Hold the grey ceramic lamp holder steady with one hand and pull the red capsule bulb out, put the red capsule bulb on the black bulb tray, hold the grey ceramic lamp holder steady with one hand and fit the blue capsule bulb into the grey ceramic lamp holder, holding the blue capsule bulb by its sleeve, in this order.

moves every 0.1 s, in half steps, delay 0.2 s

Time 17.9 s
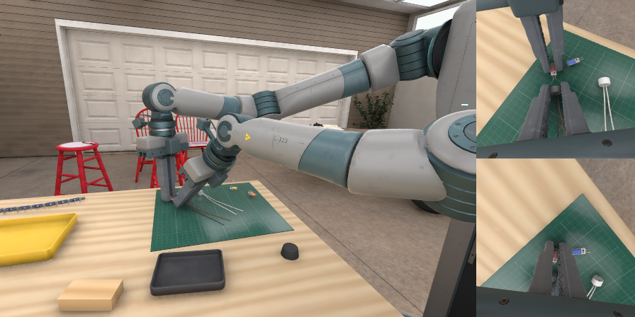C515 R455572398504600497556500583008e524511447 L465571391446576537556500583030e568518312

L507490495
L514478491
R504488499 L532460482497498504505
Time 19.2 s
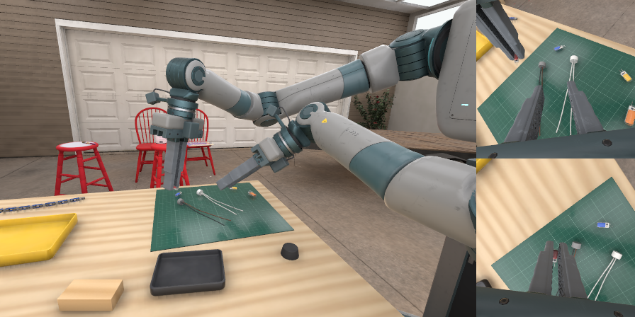C515 R462557381482598492544515588008e526512451 L495557391423561517538523590037e576532301

R557494365508478502500 L576488516494484529500e525534544
R557500367513480488500 L551490511496490520500
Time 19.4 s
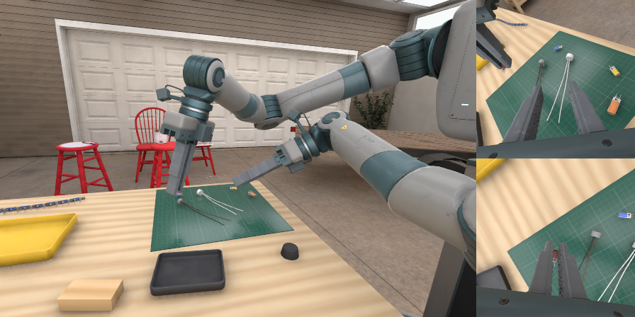C515 R467556371473596489537521590008e526514449 L504556393415552509529530591040e579536305

R555506366517480477500 L529494506
R555512373519478469500
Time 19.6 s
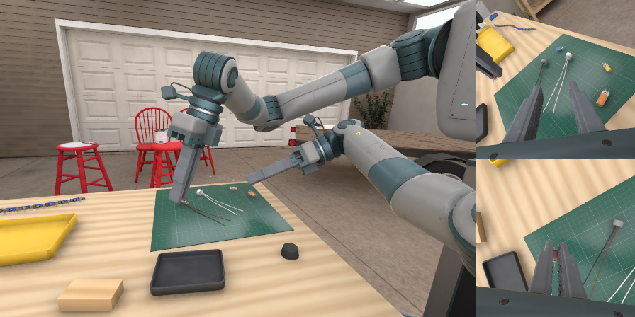C515 R471556360472595489531520593008e525515441 L511555394411545504521534591040e581540309

R552518380519478467500
R543524403514482470500
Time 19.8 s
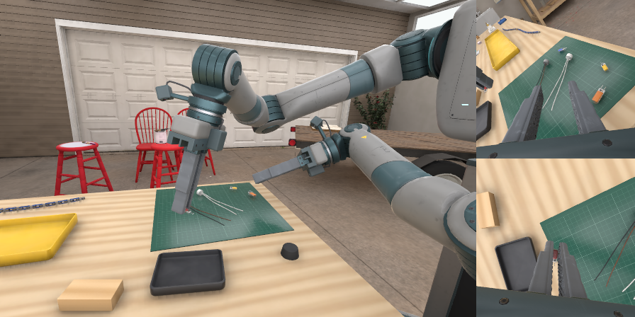C515 R476556349477597492527514595008e523514430 L514555395409541502518536592040e582541310

R530532435510486480500
R518528465504490489500
